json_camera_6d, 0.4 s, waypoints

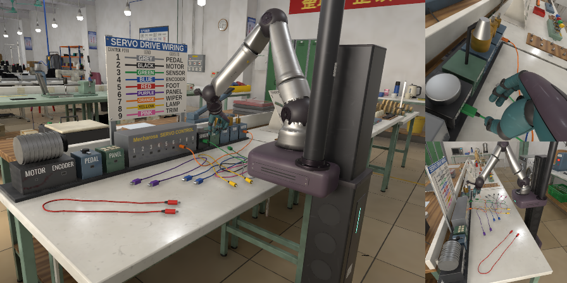R 2 -44 1386, -28 85 44, 66 -16 73, 25, tips 15 27 124, 23 67 126, 7 66 125, -10 41 65, -21 39 59. Base. Camera 403, 4 -97 -25
{"arm": {"position": [0.002, -0.044, 1.386], "rotation": [-0.694, -0.500, 0.518, 0.663, -0.163, 0.731], "gripper": 0.025, "thumb": [0.015, 0.027, 0.124], "index": [0.023, 0.067, 0.126], "middle": [0.007, 0.066, 0.125], "ring": [-0.010, 0.041, 0.065], "little": [-0.021, 0.039, 0.059]}, "base": [0.000, 0.000, 0.000]}

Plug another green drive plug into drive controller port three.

{"arm": {"position": [0.005, -0.045, 1.383], "rotation": [-0.695, -0.509, 0.508, 0.659, -0.166, 0.734], "gripper": 0.025, "thumb": [0.015, 0.027, 0.124], "index": [0.023, 0.067, 0.126], "middle": [0.007, 0.066, 0.125], "ring": [-0.010, 0.041, 0.066], "little": [-0.022, 0.039, 0.059]}, "base": [0.000, 0.000, 0.000]}
